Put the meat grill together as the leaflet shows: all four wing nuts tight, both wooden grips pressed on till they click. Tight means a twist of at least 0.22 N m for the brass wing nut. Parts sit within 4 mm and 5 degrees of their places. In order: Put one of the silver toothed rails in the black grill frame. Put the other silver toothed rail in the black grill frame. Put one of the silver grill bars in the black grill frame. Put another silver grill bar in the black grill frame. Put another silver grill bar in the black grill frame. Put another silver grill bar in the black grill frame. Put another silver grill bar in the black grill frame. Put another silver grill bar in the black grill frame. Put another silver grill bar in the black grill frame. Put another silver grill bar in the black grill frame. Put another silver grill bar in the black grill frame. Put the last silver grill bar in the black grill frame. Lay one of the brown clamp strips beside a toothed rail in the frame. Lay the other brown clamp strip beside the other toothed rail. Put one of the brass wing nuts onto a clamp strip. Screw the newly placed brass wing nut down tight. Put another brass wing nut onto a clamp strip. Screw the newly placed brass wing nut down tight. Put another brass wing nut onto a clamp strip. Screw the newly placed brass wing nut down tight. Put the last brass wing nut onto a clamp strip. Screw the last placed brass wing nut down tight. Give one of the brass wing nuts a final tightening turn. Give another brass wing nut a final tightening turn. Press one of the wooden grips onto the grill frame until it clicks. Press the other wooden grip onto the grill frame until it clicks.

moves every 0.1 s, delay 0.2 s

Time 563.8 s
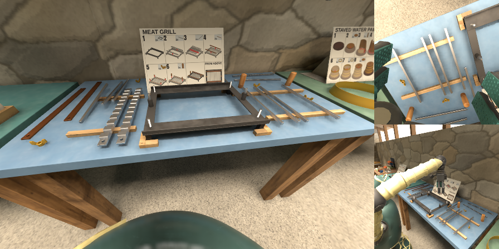C541 R592493341500600501413499549112e616469228 E529541

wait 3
Re502496499
hold
R499501500e503493498
Re504491498
Re505489498
Re505489498
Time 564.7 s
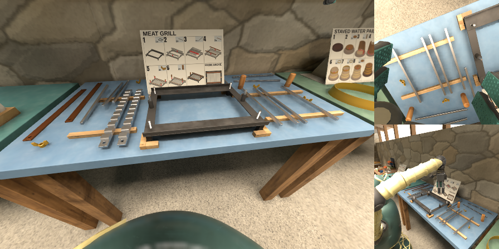C541 R592496341500600501413499549112e617469227 E529541

Re505488498
Re505487498
Re506486498
Re506485498
Re506484498
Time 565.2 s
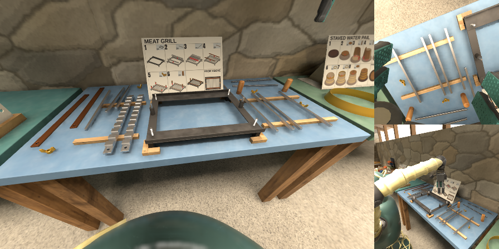C541 R591504341500600501413499549112e620470226 E529541

Re506484499
Re506484499
Re506484499
Re506483499
Re505483499
